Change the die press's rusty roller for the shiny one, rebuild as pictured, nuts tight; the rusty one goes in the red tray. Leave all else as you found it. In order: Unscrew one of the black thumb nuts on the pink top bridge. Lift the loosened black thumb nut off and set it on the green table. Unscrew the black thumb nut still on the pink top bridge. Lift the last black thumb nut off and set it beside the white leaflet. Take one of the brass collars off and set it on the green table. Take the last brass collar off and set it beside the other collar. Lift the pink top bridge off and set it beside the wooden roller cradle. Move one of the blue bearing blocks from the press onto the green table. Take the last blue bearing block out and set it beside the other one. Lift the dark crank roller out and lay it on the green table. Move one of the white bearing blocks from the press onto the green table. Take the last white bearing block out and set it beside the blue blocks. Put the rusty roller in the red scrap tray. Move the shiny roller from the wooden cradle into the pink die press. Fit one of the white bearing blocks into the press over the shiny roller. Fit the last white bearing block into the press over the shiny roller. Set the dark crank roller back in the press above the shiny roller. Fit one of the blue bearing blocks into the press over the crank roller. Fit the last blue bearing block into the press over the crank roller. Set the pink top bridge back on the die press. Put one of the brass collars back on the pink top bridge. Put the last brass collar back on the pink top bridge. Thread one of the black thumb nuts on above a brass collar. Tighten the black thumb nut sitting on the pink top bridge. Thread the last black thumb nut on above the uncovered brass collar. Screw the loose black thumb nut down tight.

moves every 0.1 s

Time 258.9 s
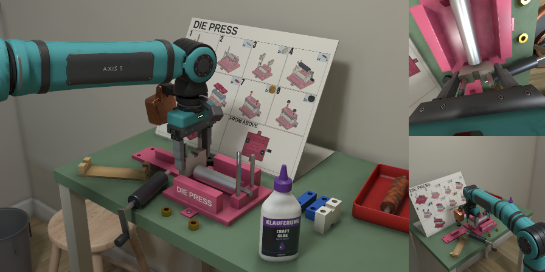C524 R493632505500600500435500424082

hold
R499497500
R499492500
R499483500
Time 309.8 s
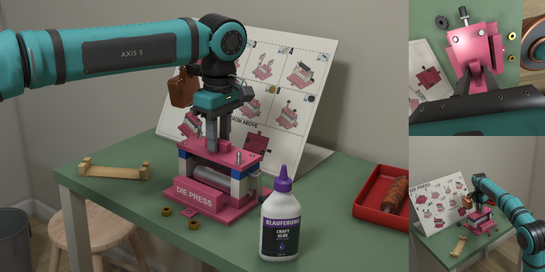C524 R506617493499600500435500424030

R498465498
R495458493
R493460485
R488474474
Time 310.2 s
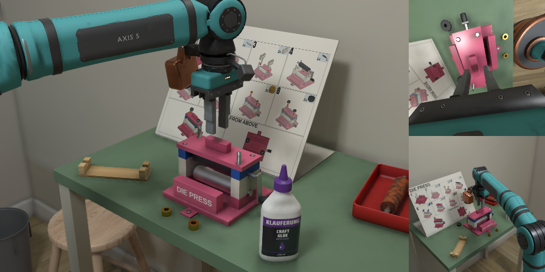C524 R505605491500600500435500424030

R483493463
R480514457500500499504
R479531455
R480543457
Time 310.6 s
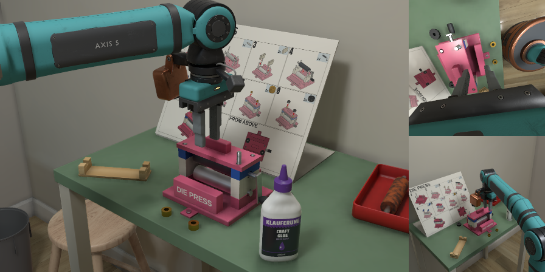C524 R500609478500600500435500424034

R482550460
R484553464
R485556469
R488554475
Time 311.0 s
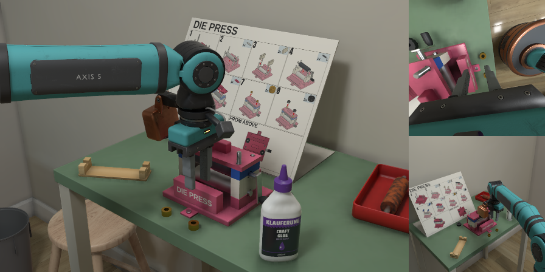C524 R495627467500600500435500424034

R490549481
R493539488
R496528493
R498517497
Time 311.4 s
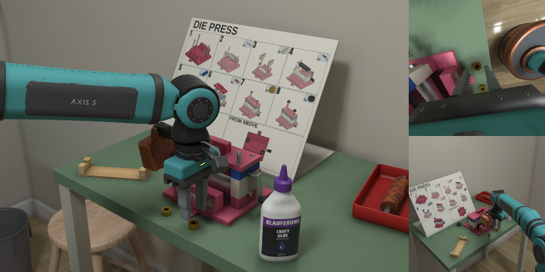C524 R494640463500600500435500424034

hold
hold
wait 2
R499501500
R499505500
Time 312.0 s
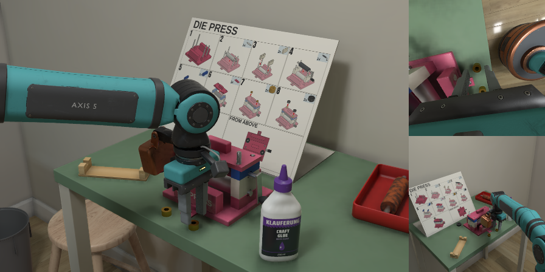C524 R494641463500600500435500424034

R498509500
R498511499
R498511499
R499510499
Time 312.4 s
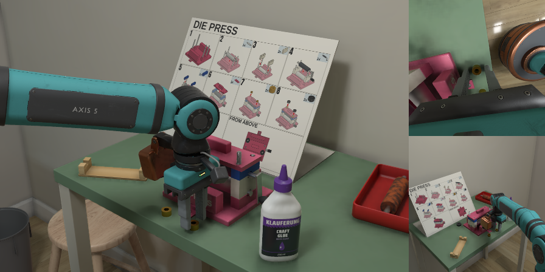C524 R493645463500600500435500424034

R499507500
hold
hold
hold
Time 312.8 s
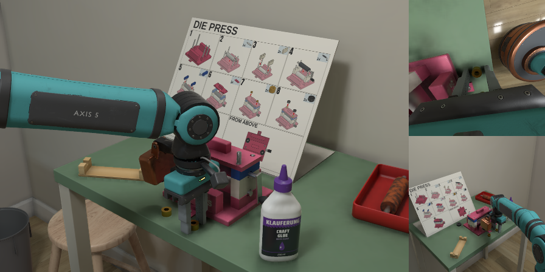C524 R493647463500600500435500424034

R499499499500500500478
hold
hold
hold
R499498500
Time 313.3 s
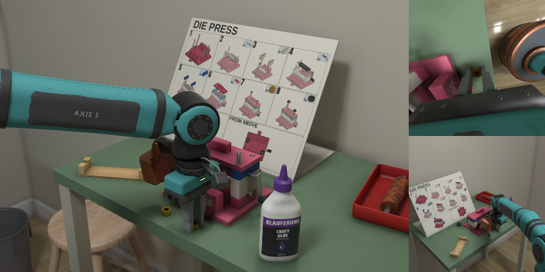C524 R494647463500600500435500424020

R499492500
R499484500500500500490
R501468501
R504454503
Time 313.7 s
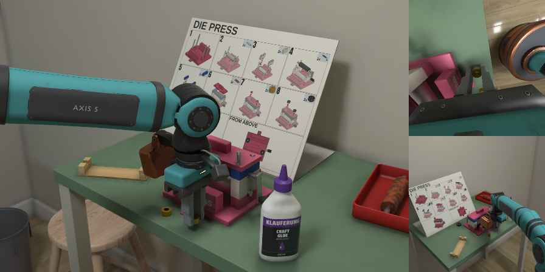C524 R494641463500600500435500424020

R510442506
R516437510
R523437514
R529439518
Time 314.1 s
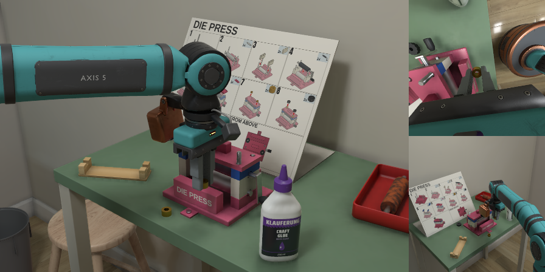C524 R499622466500600500435500424020

R535445522
R539452525
R538467524
R533482521
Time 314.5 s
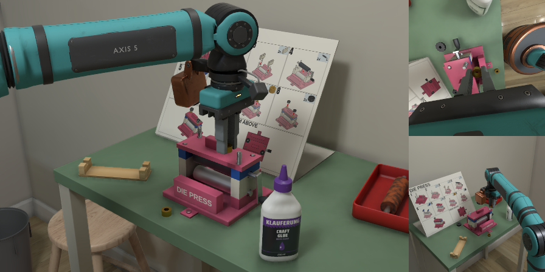C524 R511608474500600500435500424020

R523496514
R513504508
R505505504
hold
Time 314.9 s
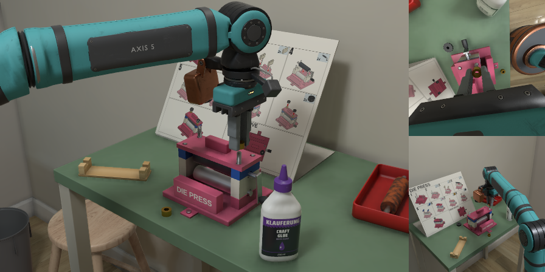C524 R516609477500600500435500424020

hold
hold
R499499499
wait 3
R499500499
R499501499
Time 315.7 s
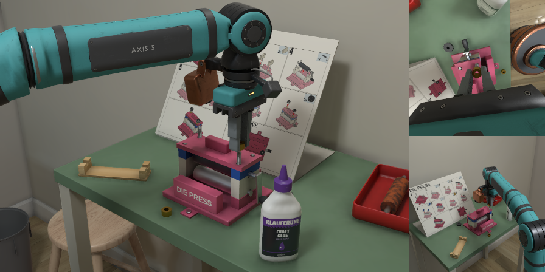C524 R516609477500600500435500424020

R499503499
R498504500
R498505500
R498506500
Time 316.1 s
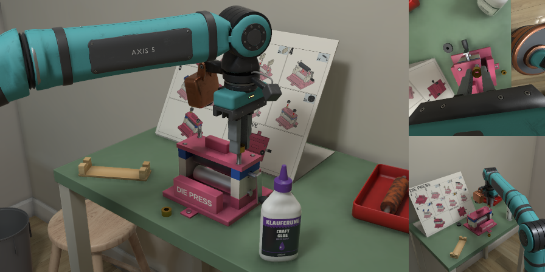C524 R516611477500600500435500424020

R498506499
R499506499
R499506499
R499505500
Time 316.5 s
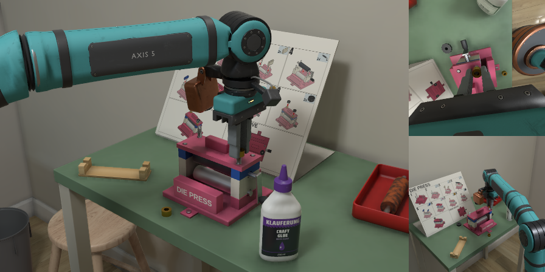C524 R516613477500600500435500424020

R499506500
R498505500
R498506499
R498506499
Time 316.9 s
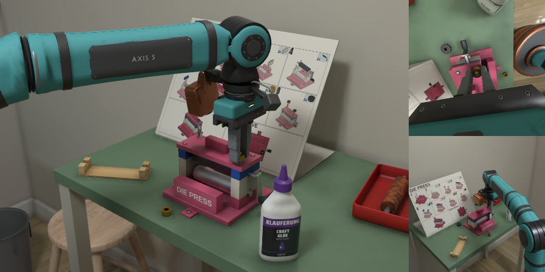C524 R516616477500600500435500424020

R499506499
R499505500
R499503500
hold
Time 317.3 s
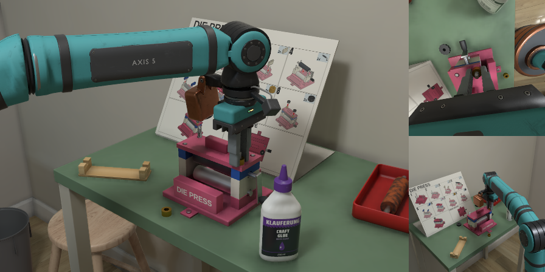C524 R516618477500600500435500424020

hold
hold
hold
R499499499500500500514
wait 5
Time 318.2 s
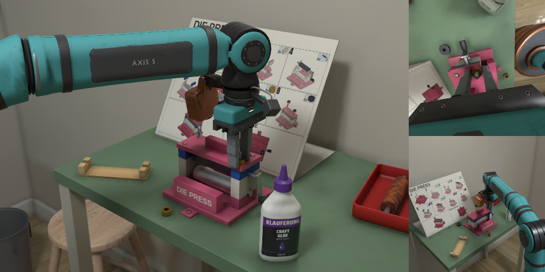C524 R516618477500600500435500424034

R498499500
hold
R498495500
R499489499
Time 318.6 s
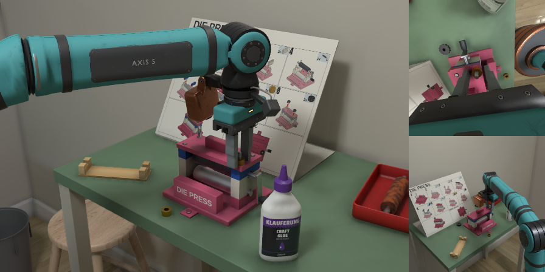C524 R516618477500600500435500424034

R496480499
R491470499
R479470499
R464479499
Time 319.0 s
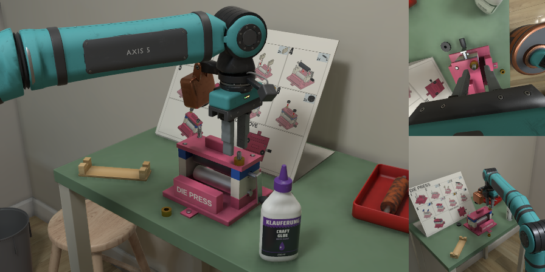C524 R513610477500600500435500424034

R451497498
R443514498
R442529498
R444539498
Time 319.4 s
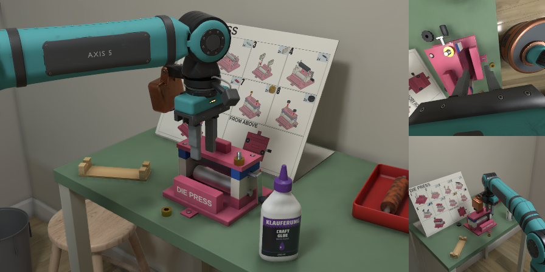C524 R496615476500600500435500424034

R449546497
R453551498
R462552498
R472549499
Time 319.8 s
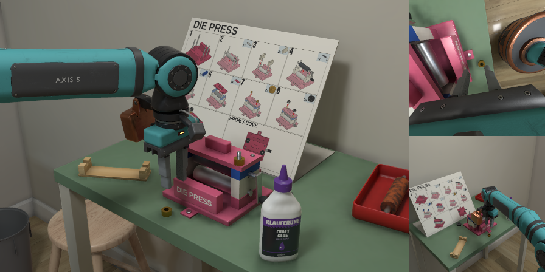C524 R482631476500600500435500424034

R482540499
R490529499
R494517499
R497509499
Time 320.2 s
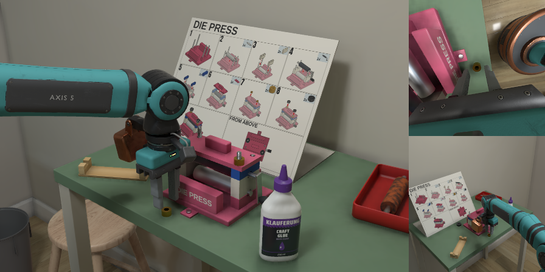C524 R479641475500600500435500424034

hold
hold
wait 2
R499501499
R499504499
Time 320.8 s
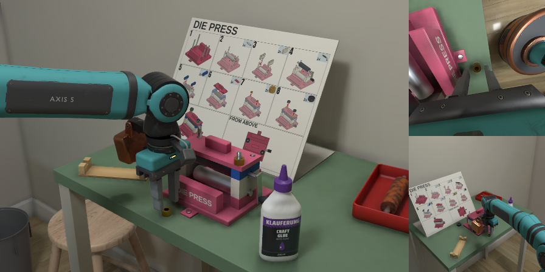C524 R479641475500600500435500424034

R499508499
R499511500
R499512500
R499511500
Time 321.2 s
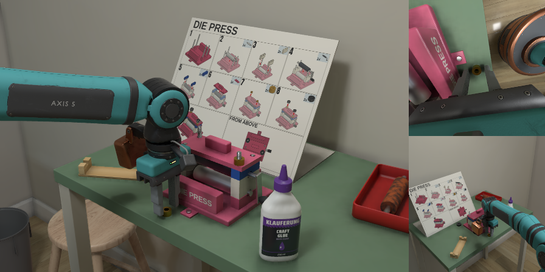C524 R479645475500600500435500424034

hold
R499503499
hold
hold
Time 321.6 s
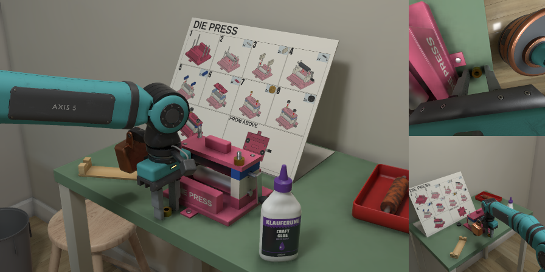C524 R479647475500600500435500424034

hold
R499499500500500500478
hold
hold
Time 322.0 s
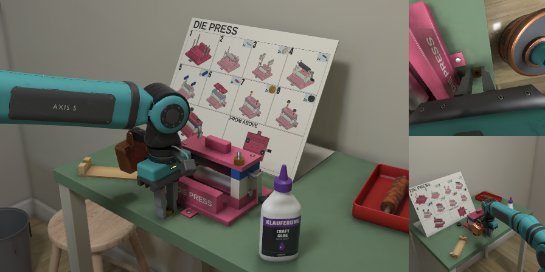C524 R479647475500600500435500424020

hold
R499498499
R499493499
R499485500
R500471502
R502458506
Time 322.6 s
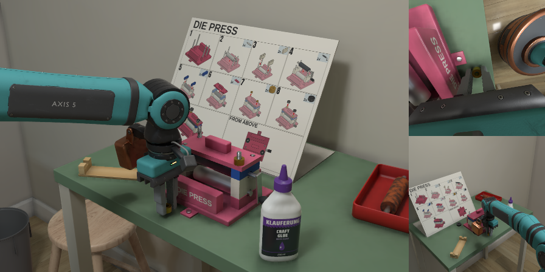C524 R479643475500600500435500424020

R506448513
R510444521
R514445530
R517448536
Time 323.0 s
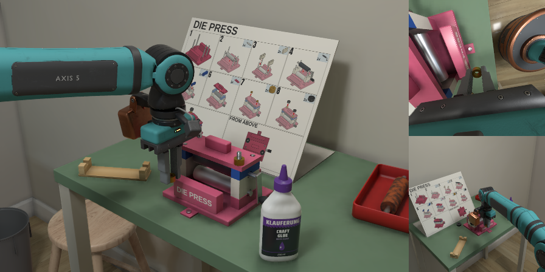C524 R482627481500600500435500424020

R520453542
R522457546
R524464550
R525471550
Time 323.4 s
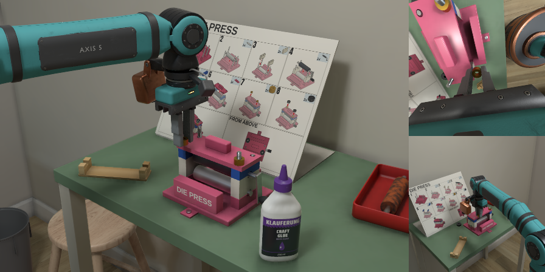C524 R489613495500600500435500424020

R522480545
R517489537
R511497525
R506502516
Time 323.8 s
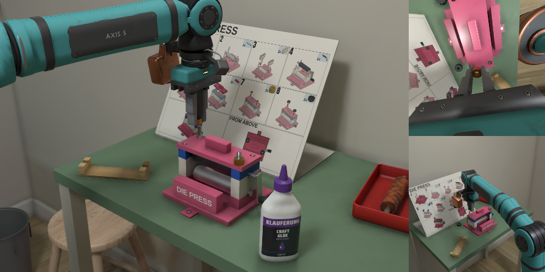C524 R495608508500600500435500424020

R503503508
hold
hold
hold
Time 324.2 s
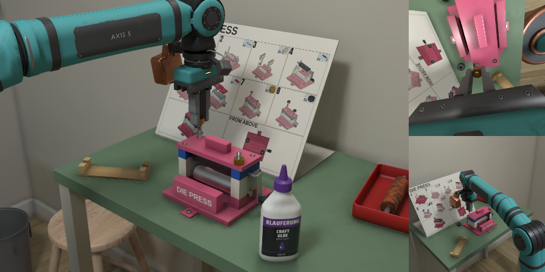C524 R496609510500600500435500424020

hold
R499499499
R499501499
R499503499
R499504499
R498505499
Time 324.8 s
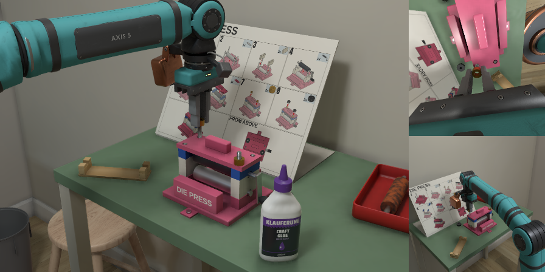C524 R497611510500600500435500424020

R498505499
R498506499
R499506499
R499506500
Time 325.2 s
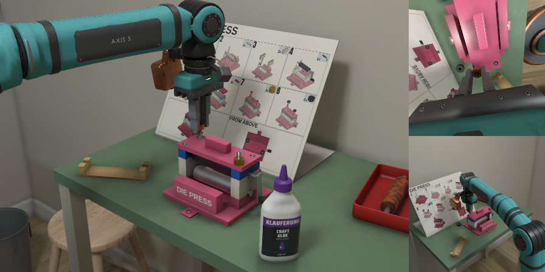C524 R497613510500600500435500424020

R499506500
R499506500
R499506499
R498505499
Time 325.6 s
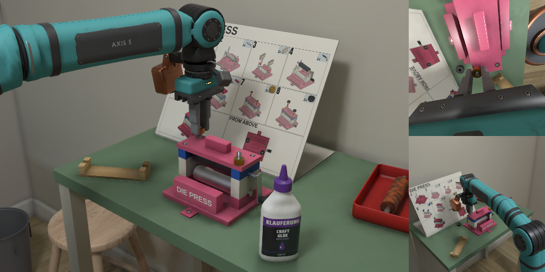C524 R497615510500600500435500424020

R498505499
R498505500
R499506500
R499505500
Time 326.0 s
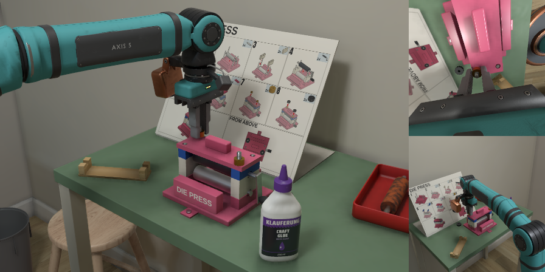C524 R497618510500600500435500424020

hold
hold
hold
R499499499500500500514
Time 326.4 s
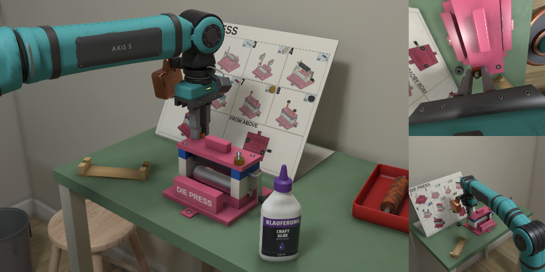C524 R497618510500600500435500424022

hold
hold
hold
R498495500
R498489500
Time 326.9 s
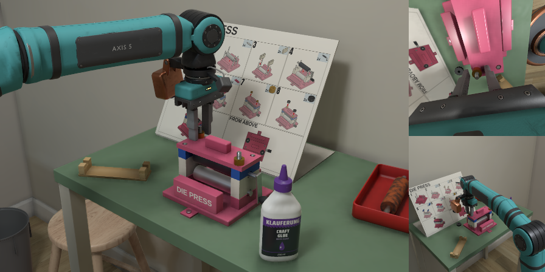C524 R497618510500600500435500424034

R499478503
R501467509
R504468520
R508480533
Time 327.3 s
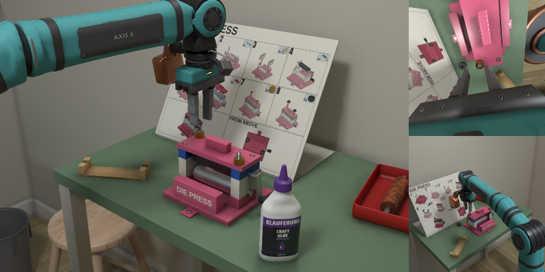C524 R497609513500600500435500424034

R510503541500500500514
R512527544
R510546539
R507558531
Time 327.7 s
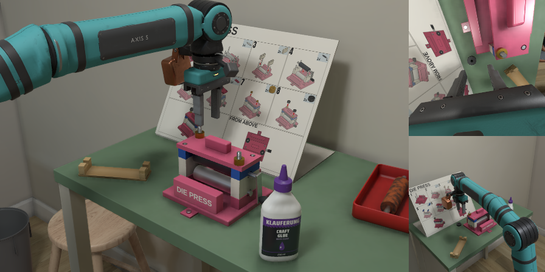C524 R501618527500600500435499424048

R504562522
R502558513
R500548507
R499534503
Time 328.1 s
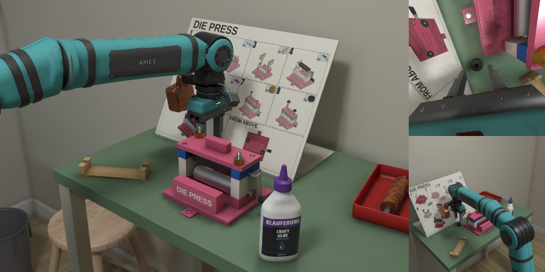C524 R502636531500600500435500424048

R499520501
hold
hold
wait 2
R498502500
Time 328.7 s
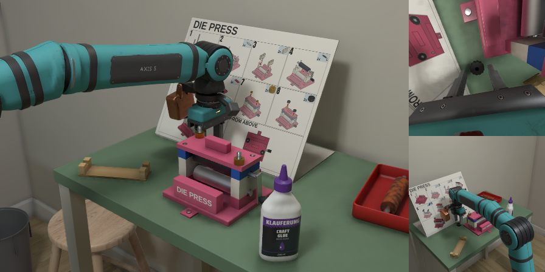C524 R502640531500600500435500424048

R498505500
R498510500
R498513499
R499515499
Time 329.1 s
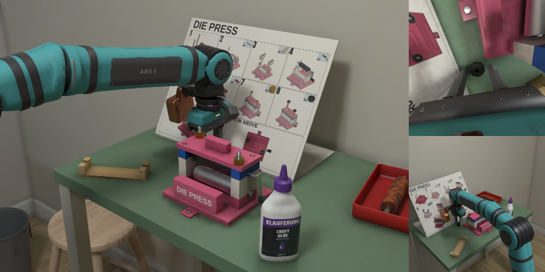C524 R502642532500600500435500424048

R499514499
R499510500
hold
hold
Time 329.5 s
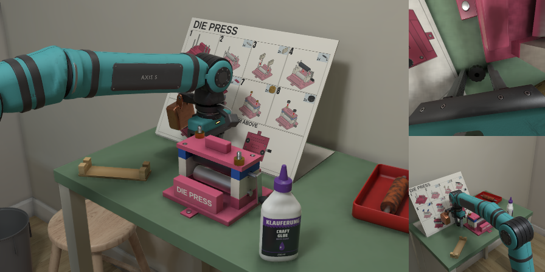C524 R502647532500600500435500424048

hold
hold
R499498499500500500478
hold
hold
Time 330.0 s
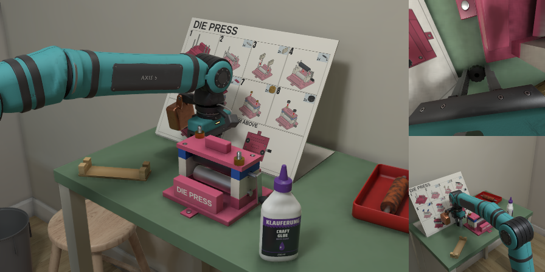C524 R502647531500600500435500424034

hold
R499495500
R499489500
R498477499
R498462498
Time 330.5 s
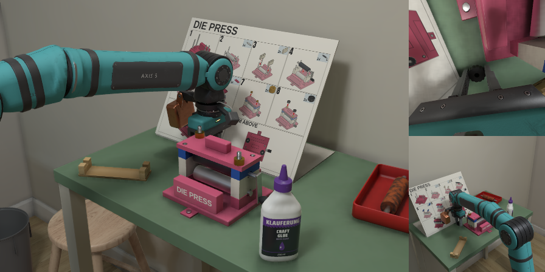C524 R502644531500600500435500424034

R498447496
R497437493
R495433488
R493433481
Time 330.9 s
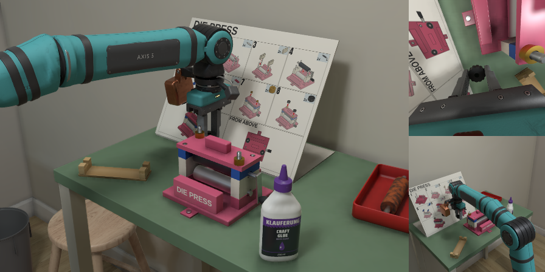C524 R502627530500600500435500424034

R491438472
R488447461
R487462456
R487479458
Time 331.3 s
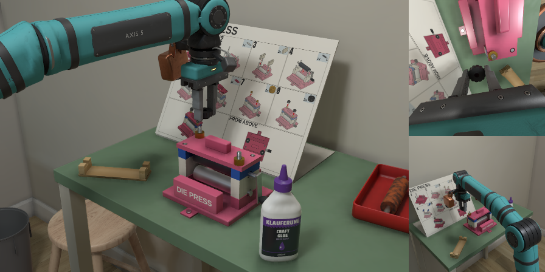C524 R499610519500600500435500424034

R489493467
R492503477
R495506486
hold
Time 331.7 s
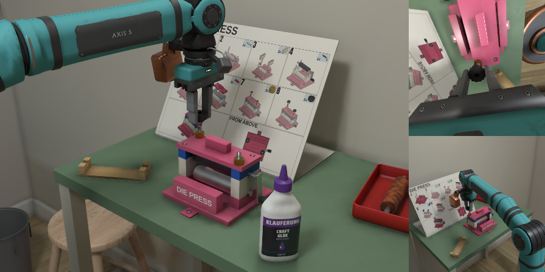C524 R496609511500600500435500424034

hold
hold
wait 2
R499500499
R499502499
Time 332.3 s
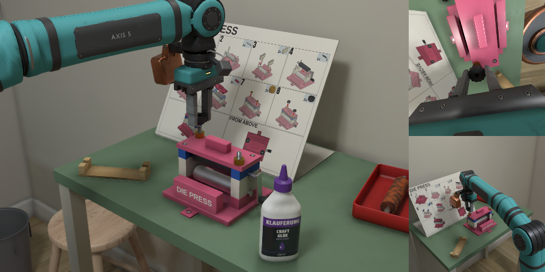C524 R496610510500600500435500424034

R499504499
R498505500
R498505500
R498505500
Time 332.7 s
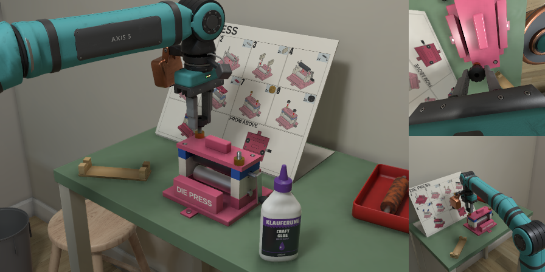C524 R496611510500600500435500424034

R499505499
R499505499
R499504499
R499503500
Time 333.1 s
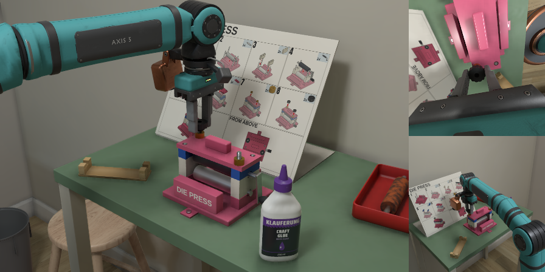C524 R497613510500600500435500424034

hold
hold
R499500499
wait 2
R499500499500522500500
